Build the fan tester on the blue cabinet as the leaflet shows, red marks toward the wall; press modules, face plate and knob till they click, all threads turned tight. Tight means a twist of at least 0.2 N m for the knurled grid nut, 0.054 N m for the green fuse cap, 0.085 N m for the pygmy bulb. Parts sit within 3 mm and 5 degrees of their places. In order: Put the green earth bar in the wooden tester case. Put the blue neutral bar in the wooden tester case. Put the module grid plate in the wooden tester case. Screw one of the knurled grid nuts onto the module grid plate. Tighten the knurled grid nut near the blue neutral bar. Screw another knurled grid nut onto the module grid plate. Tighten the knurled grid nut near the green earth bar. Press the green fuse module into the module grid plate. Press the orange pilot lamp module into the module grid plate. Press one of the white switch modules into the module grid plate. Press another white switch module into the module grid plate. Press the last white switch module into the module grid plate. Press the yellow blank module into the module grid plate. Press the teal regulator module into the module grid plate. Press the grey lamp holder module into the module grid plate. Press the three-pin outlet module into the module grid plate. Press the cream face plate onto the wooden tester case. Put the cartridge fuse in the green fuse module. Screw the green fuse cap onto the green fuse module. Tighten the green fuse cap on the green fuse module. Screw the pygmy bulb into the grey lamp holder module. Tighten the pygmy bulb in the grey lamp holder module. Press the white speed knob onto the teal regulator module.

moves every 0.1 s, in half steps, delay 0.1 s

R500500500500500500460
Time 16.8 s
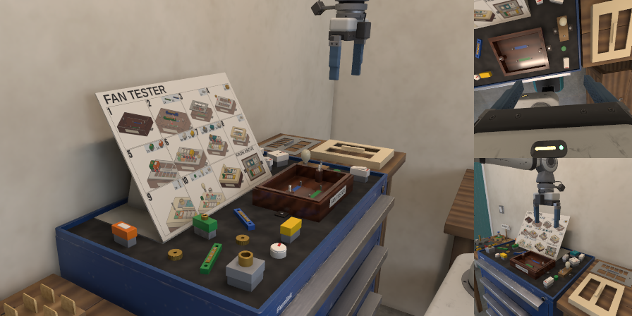C518 R563526499501600500561500579110e618472424

R497498495500502500460
R491494489500504500460
R476492469500510500460
R457496445500518500460
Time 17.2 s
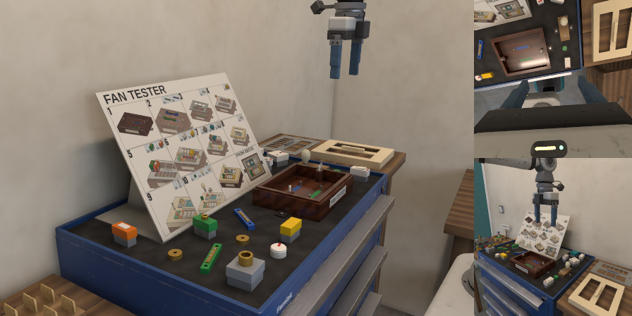C518 R561526497501600500564500577080e618472423

R438500421500526500460
R429500408500532500460
R424506401499536502464
R423518400499536502500
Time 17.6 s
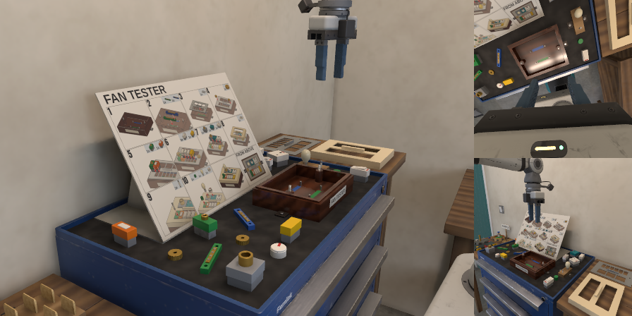C518 R547526479501600500579499561044e618471419

R420540400499536502500
R420566400499534502500
R420582400499534502500
R421588398499536502500
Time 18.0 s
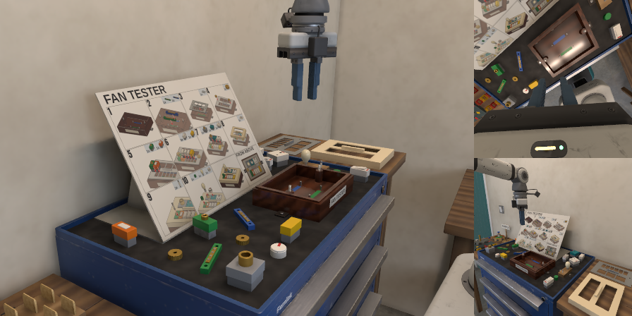C518 R528540455501600501593499536026e614472418

R421590398499536502500
R420590400499536502500
R420590400499536502500
R420590400499536502500
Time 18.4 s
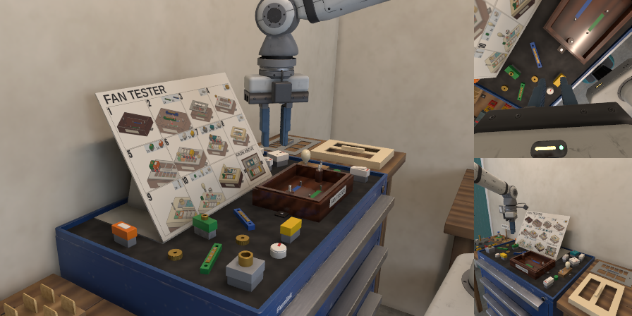C518 R514557437501600501599499514026e602474418

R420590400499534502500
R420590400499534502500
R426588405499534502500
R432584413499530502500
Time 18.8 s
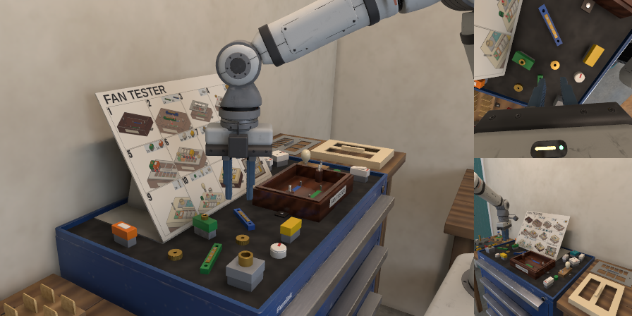C518 R498575416501600501599499489026e583480414

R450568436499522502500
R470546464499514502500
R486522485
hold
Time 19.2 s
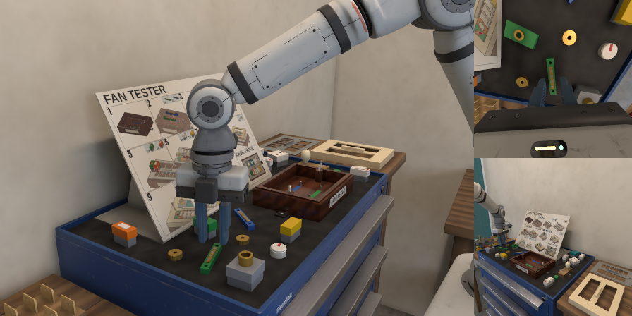C518 R490585407501600501598499478026e574485410

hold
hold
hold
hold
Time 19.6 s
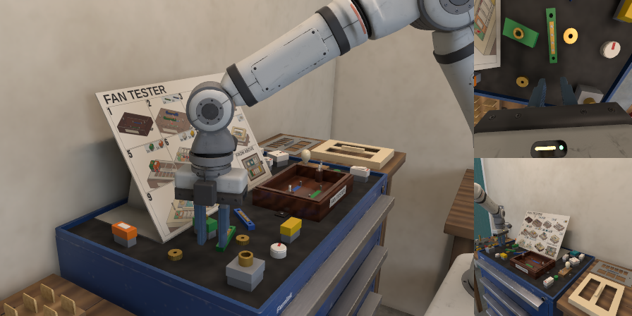C518 R490586407500600500598500478026e574485410

R500496503500494500540
R500494506500486500540
R504494514500466500540
R506498521500444500540
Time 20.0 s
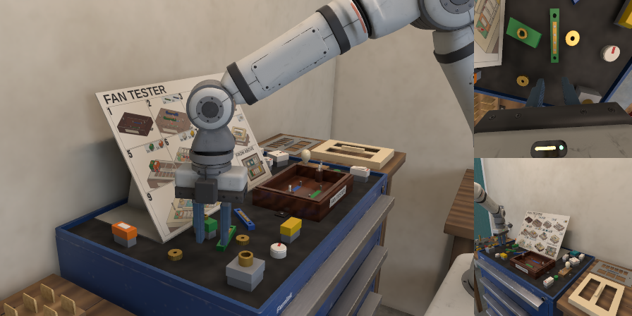C518 R491585409500600500600500495044e574485411

R508498528500426500540
R508498531500418500540
R510498532500414500538
R511500533500412500500
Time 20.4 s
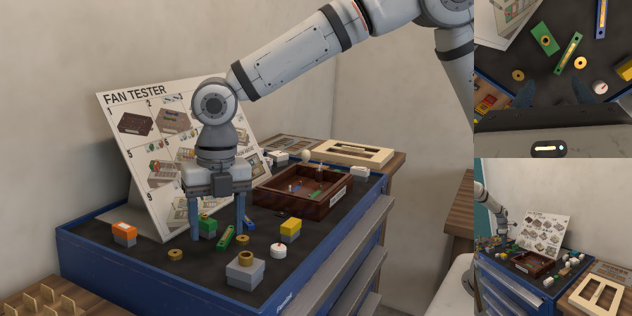C518 R492585414500600500589500545076e576484413

R510500532500412500500
R510500532500414500500
R509500529502420501500
R509500523502432501500
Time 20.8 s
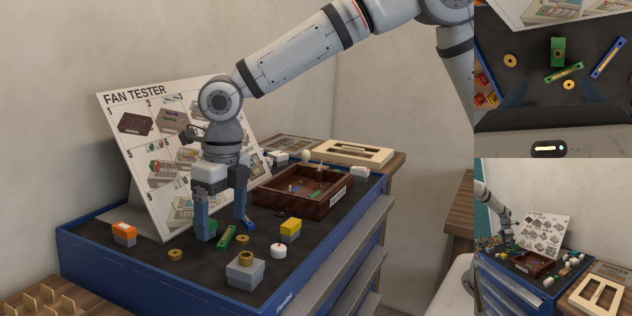C518 R495585421500600500541500591096e578483416

R505502515500454500500
R503506508500476500500
R502506504501490498500
hold
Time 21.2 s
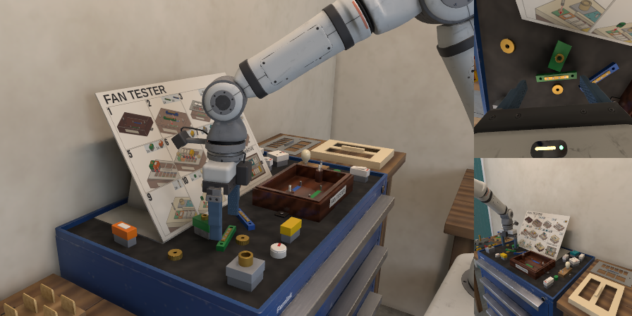C518 R495586423500600500525500597096e578483417

R498498499500500500500
hold
R502502501
R502520507
R504536511
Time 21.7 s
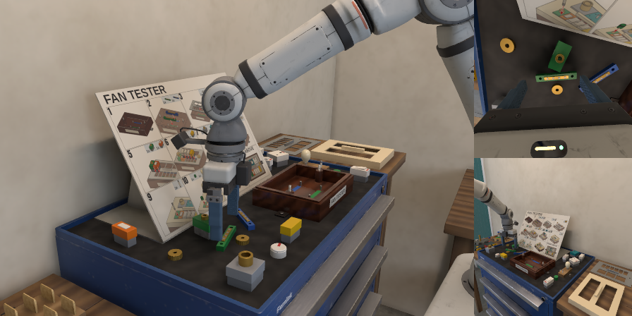C518 R495586423500600500525500597096e577484417

R501538508
R500528503
R501514498
hold
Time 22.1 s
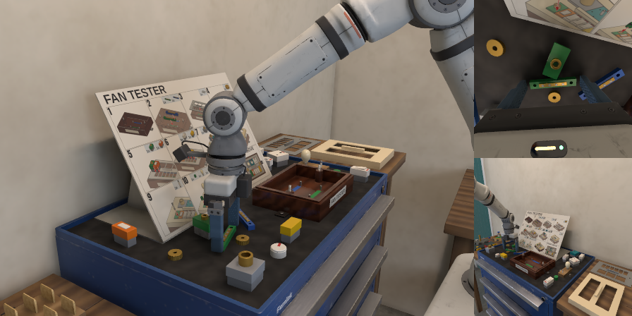C518 R496593424500600500525500597096e575485417

hold
R500498500500500500483
hold
hold
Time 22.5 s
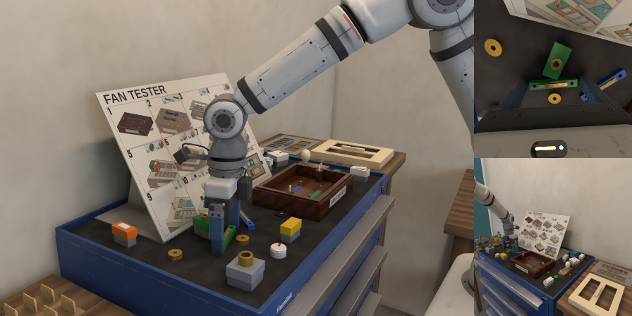C518 R496593424500600500525500597092e575485417

R500500500
hold
hold
R500500500500500500494
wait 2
R500490500
R502474501
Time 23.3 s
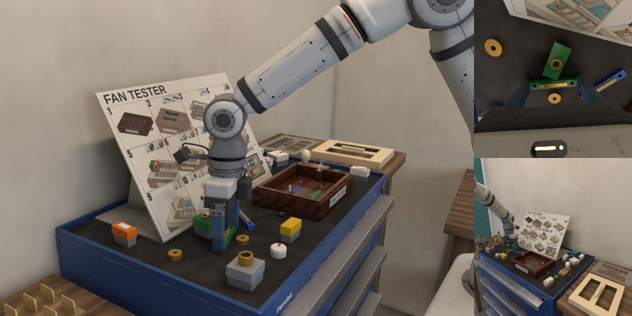C518 R496593424500600500525500597084e575485417

R509444508
R520420520
R545412543
R568422566
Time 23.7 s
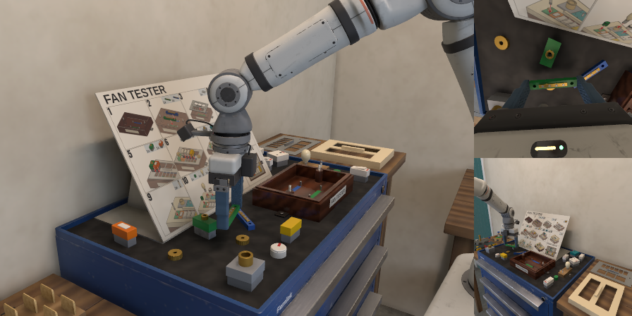C518 R500578429500600500525500597084e584480418

R586450584
R592476589500502500500
R594494593501508498500
R595500595501514498500
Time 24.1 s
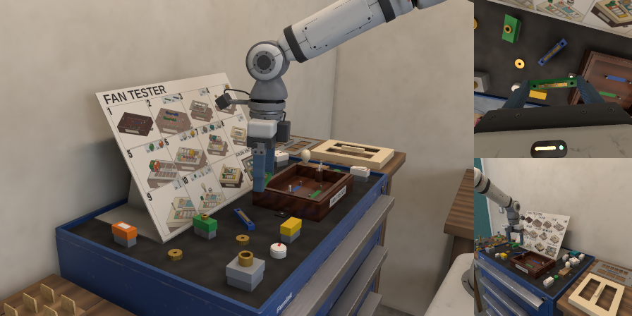C518 R521571449499600500528501596084e600475421

R595506595501522498500
R594514593501528498500
R588536585501528498500
R575554575501526498500
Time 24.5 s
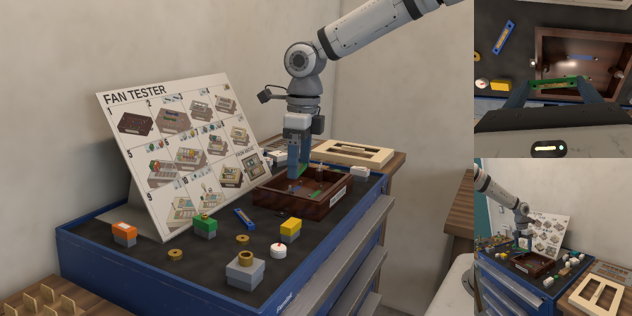C518 R538574466499600499544501590084e609473423

R551552551501518498500
R528538529501510498500
R511520512
hold
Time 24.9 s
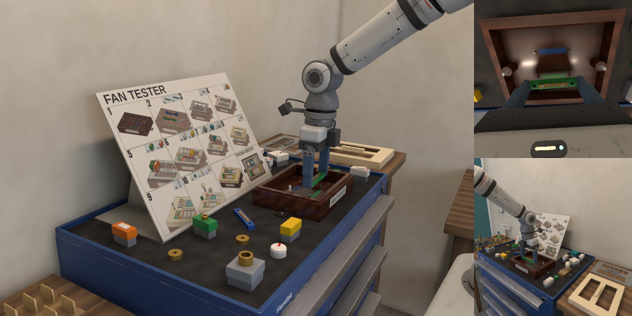C518 R545582473500600500551500586084e608473426

hold
hold
R501514498500504500500
R501526498500506500500
R501528498
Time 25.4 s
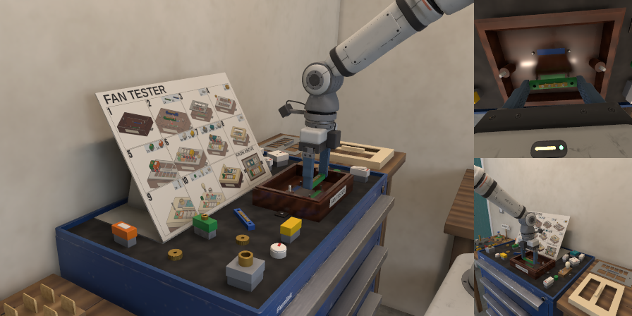C518 R545584473500600500553500585084e607474427

R500520500
R500514500
R500514500
hold
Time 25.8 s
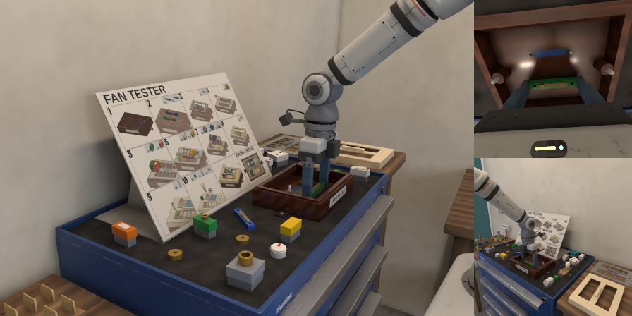C518 R545589473500600500554500584084e605474428

hold
hold
R500500500500500500510
R500500500500500500508
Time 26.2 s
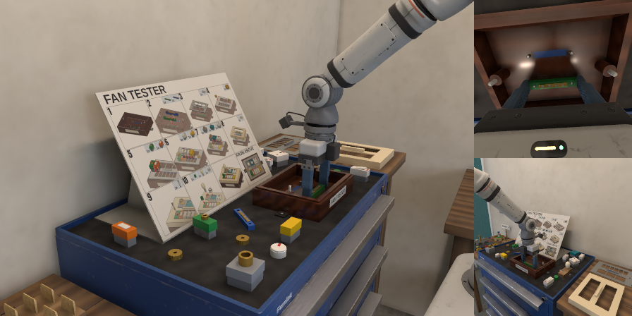C518 R545589473500600500554500584084e605474428

hold
hold
hold
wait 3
R500490500
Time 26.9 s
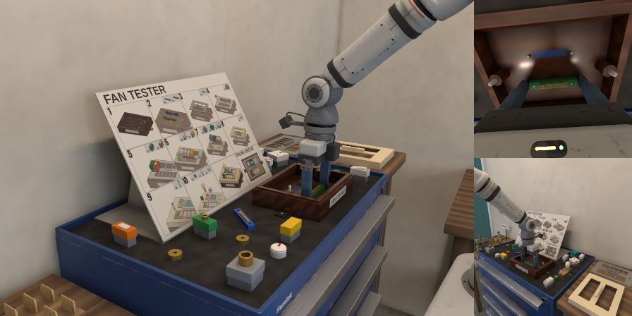C518 R545589473500600500554500584092e605474428

R498476499
R492450494500504500500
R483428486500510500460
R458422469500520500460
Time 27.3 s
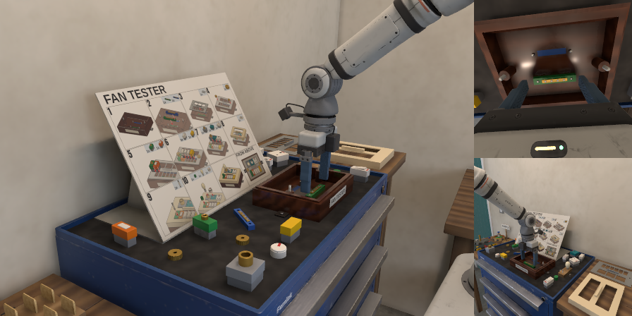C518 R544580472500600500556500583092e609473425

R432432453500530500460
R410458439498538499460
R401486434498542499460
R398516431500544500460
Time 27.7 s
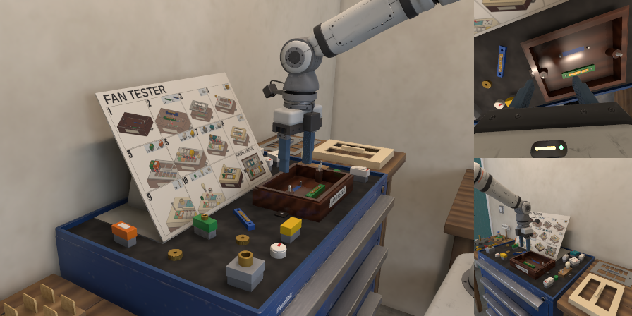C518 R527570460501600500575499566060e603474423

R401538431499544502466
R410558436499540502500
R422568447499534502500
R446558465499524502500
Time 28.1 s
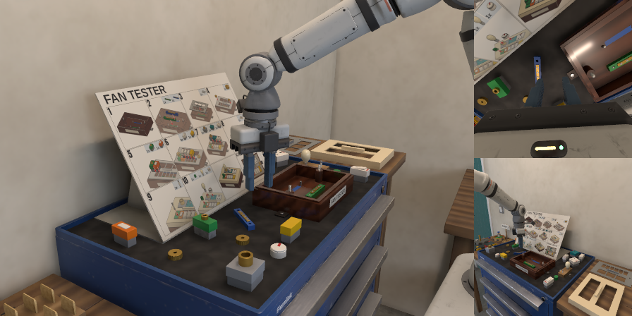C518 R508581447501600500591499541026e587479424

R472536481499512502500
R491514495500504503500
R498504499
R500500500500500500500
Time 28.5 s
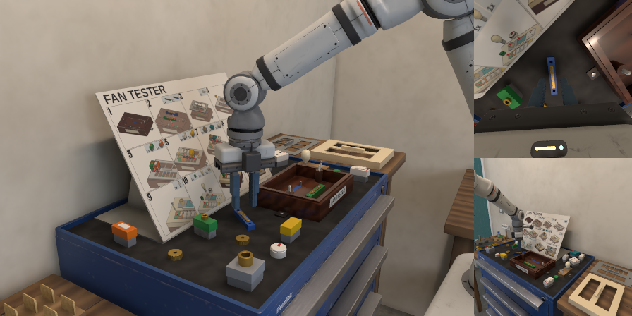C518 R504585445500600501593500536026e583481424

R500500500
hold
R500504500
R500520500
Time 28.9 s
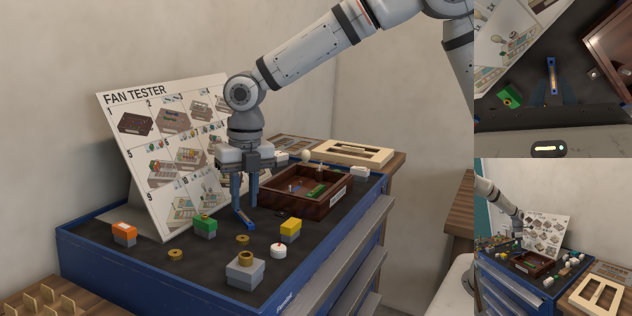C518 R504586445500600500593499536026e583481424

R500536500
R500538500
R501528498
R501514498
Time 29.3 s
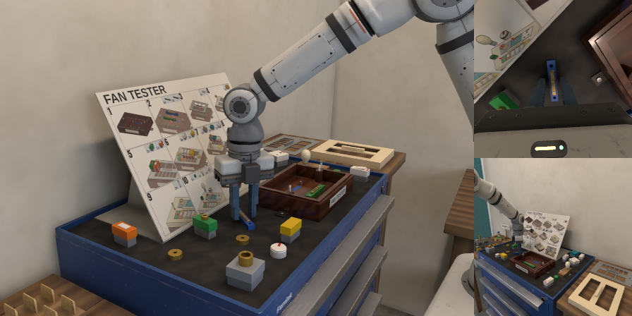C518 R504593445501600500593499536026e580483425

hold
hold
R500498500500500500483
hold
hold
R500500500
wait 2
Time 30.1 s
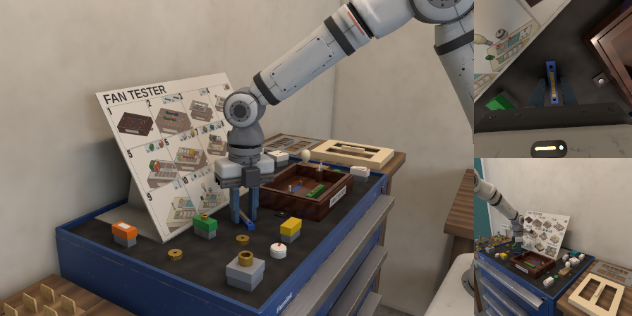C518 R504593445501600500593499536021e579483425

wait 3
R500500500500500500496
R500500500500500500504
hold
hold
R500488500
R502470501500502500500
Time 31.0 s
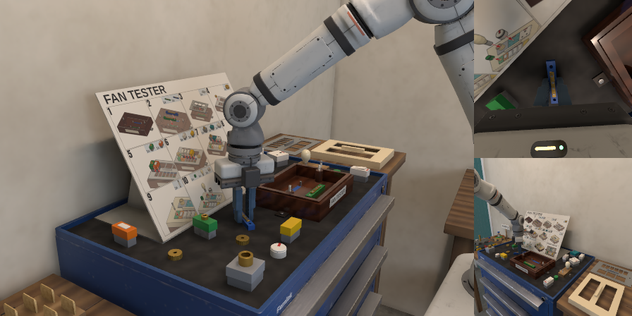C518 R504593445501600500593499536013e580483425

R512440513500510500500
R527418531500520500500
R550422558500542500500
R570444581500560500500
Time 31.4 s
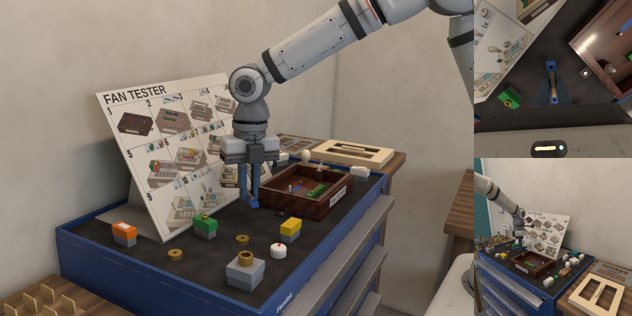C518 R509578451500600500598500521013e589479425

R584472598500572500500
R589494602501576498500
R584518598501572498500
R574536586501564498500
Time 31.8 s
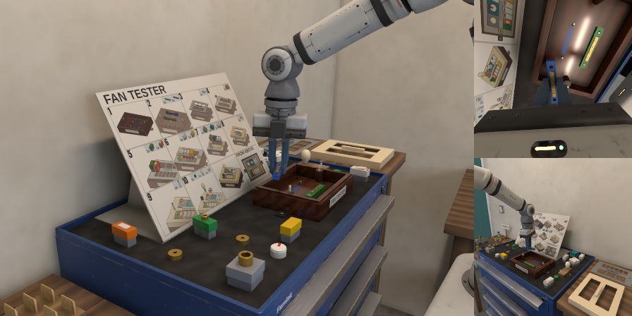C518 R527576471500600500595500469013e599476429

R552540560501544498500
R530534533501524498500
R511520512501510498500
hold
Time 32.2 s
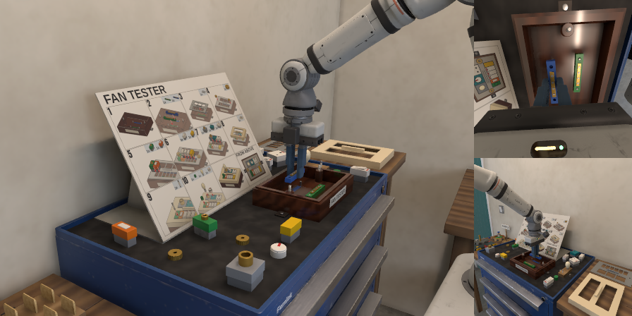C518 R534582480501600500586499449013e599476432

hold
hold
R500516500502502501500
R500528500502506501500
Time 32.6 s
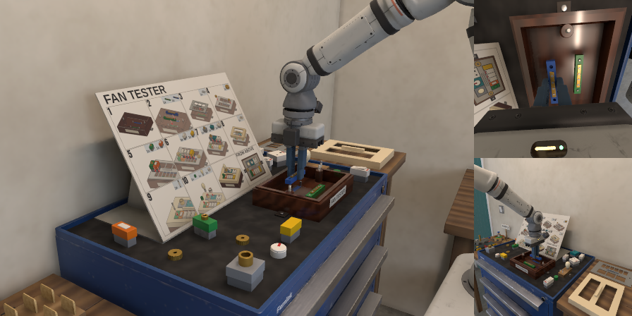C518 R534584480501600501586500448013e599477432

R500528500
R499520502
R500516500
R500514500
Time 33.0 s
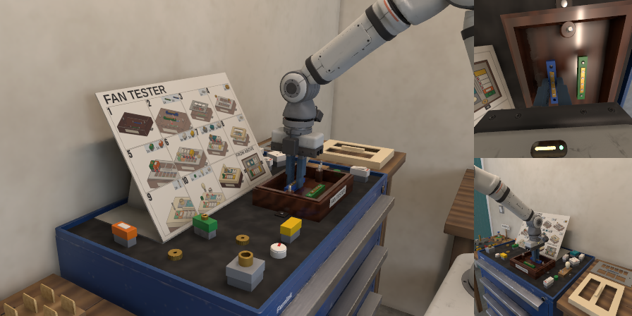C518 R534589480500600501584500446013e597478434

R500508500
hold
hold
R500502500500500500510
R500502500500500500509
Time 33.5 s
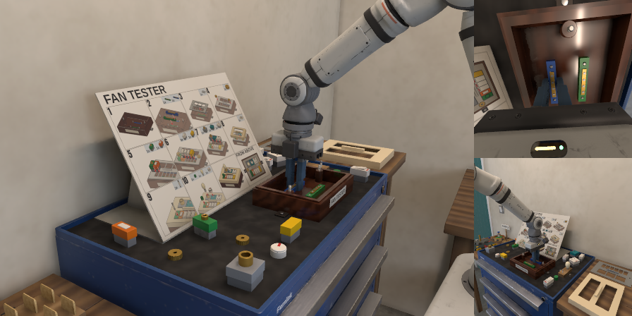C518 R534590480500600501584500446013e596478434

hold
hold
hold
hold
hold
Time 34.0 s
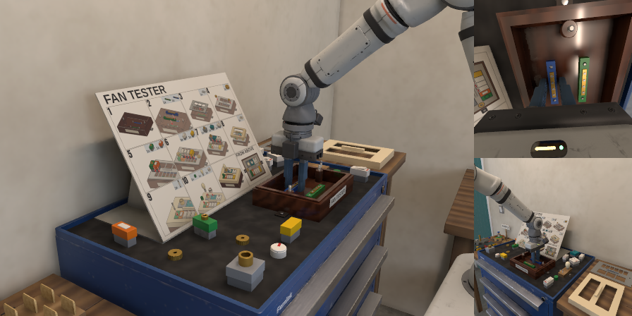C518 R534590480500600501584500446022e596478434

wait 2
R500488500
R500472500
R502450504
R502438513501500498495
R505448541507500495500
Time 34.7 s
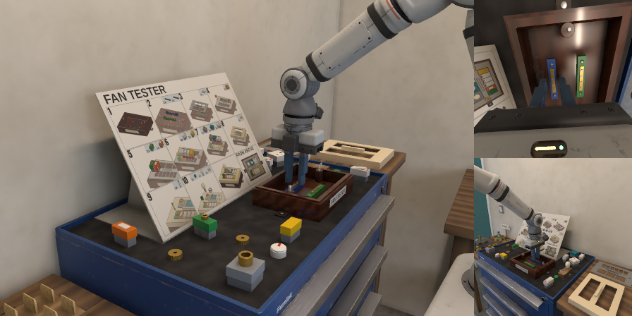C518 R534583481500600501584500446022e600476432

R507472572511500493500
R508492604515502489500
R511498625519502487500
R511500635519502487500
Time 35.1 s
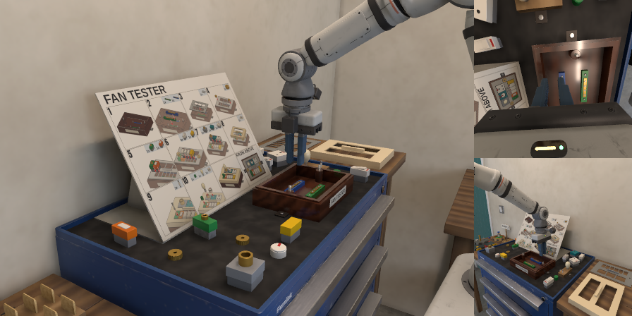C518 R536577501507599511584500446017e596479439

R512498637520500488500
R512498637522500487500
R512498637522502487500
R511498635518502489500
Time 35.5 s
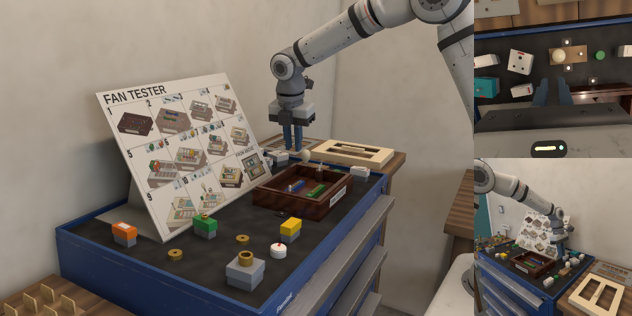C518 R538577526515596523584500445017e589487452

R511500635512500492500
R509500634508500497500
R509500634
R508500633503500500500
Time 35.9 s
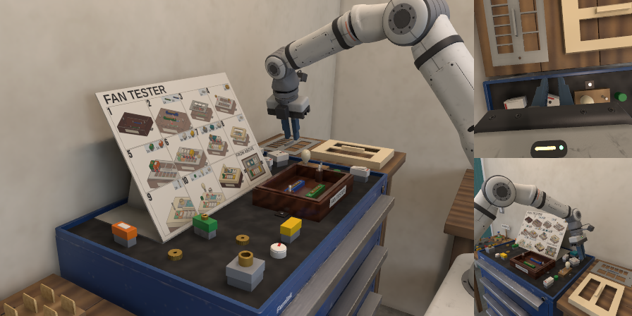C518 R540577554520594529583499445017e584499468

R507504630
R508522620
R507540606
R504542572
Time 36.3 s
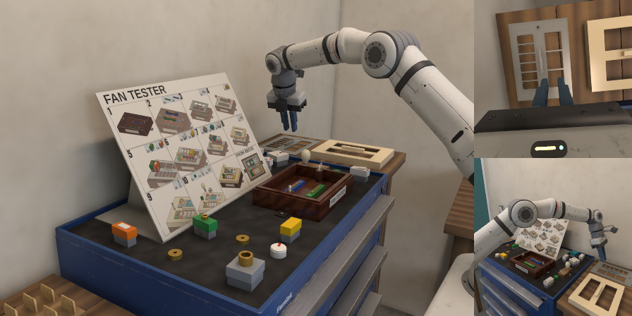C518 R542579579520593529583499444017e580520486

R502532538
R500514513
hold
R500502500
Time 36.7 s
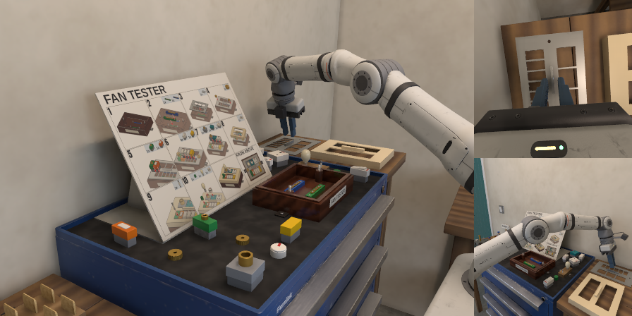C518 R543585587520593530583500445017e580527490

hold
hold
R500516503
R500534503
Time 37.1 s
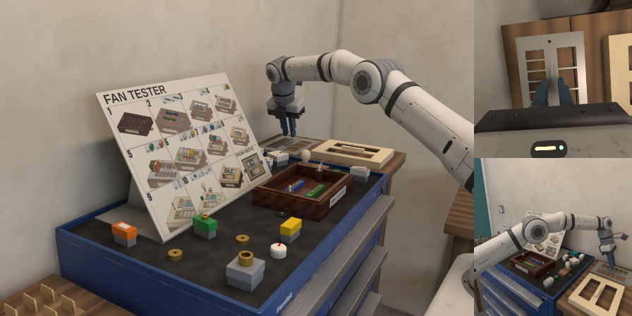C518 R543585587520593530583500445017e580527490

R500536503
R500524500
R500512497
hold
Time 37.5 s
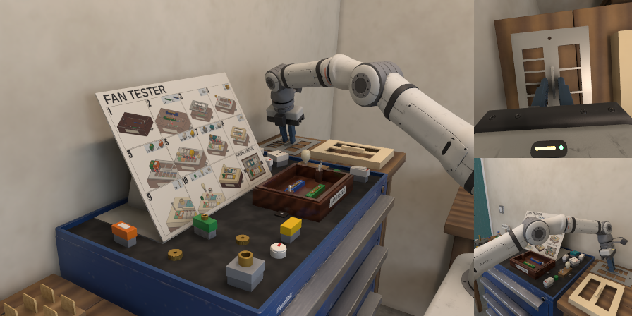C518 R543592587520593530583500445017e579528490

R500498500500498500500
R500498500500498500483
hold
R500500500
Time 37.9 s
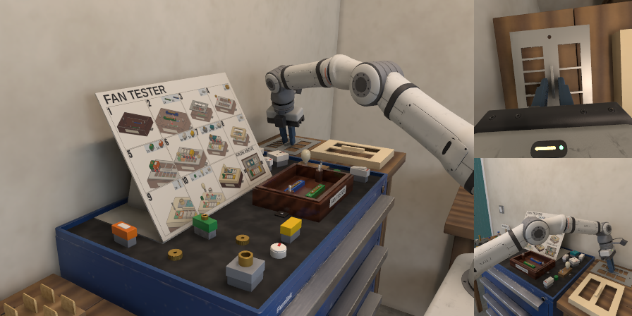C518 R543592587520593530584500445016e579528490

hold
hold
hold
hold
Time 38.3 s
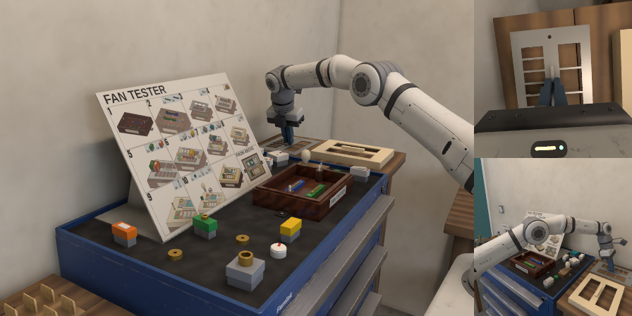C518 R543592587520593530584500445004e579528490

hold
R500488500
R501470498
R503438490500492500500
R504414477500480500500
R506406453500458500500
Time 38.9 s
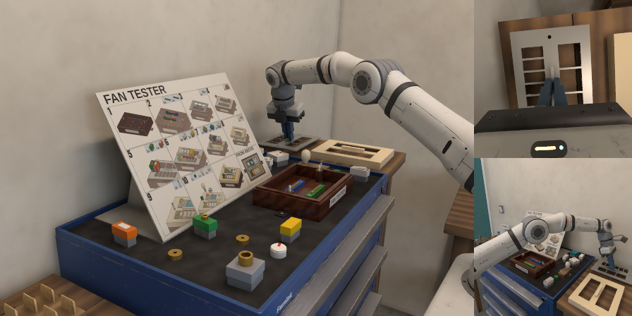C518 R543584586519593531586500449004e581521487

R509416428500438500500
R511440407500422500500
R510468396500412500500
R507490390500408500500
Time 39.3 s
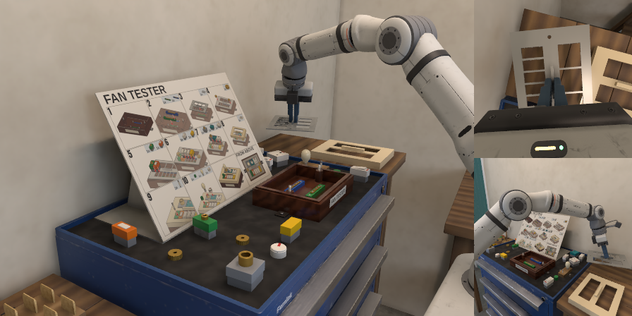C518 R544569570502593536600500494004e593495468

R505498386498406499500
R503500382498406499500
R501500382497406500500
R499500381497404500500
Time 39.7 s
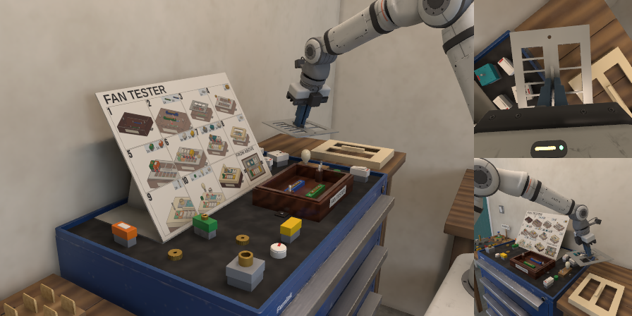C518 R545568546479593530581499558004e603481451

R498500380498404499500
R495502380498404499500
R492500377498404499500
R492500377497404500500
